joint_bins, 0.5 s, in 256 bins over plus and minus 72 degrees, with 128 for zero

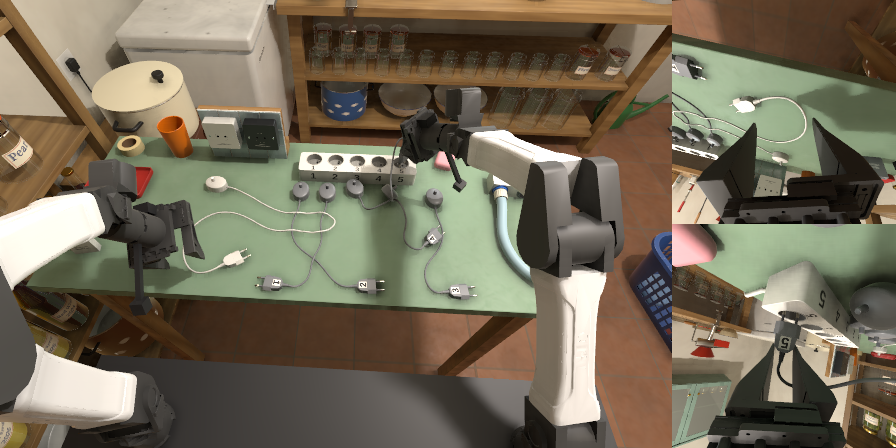R joints 10 46 73 6 65 -25, 665 -135 913, 66 55 -52, -69 71 -14, 25. L joints -14 -3 130 32 78 4, 345 331 885, 40 -12 -91, -22 95 -22, 75. Camera 26 4 1496, 57 3 -82, 6 -100 0

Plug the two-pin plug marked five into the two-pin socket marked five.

128 129 128 126 128 128 51 128 128 128 128 128 128 255
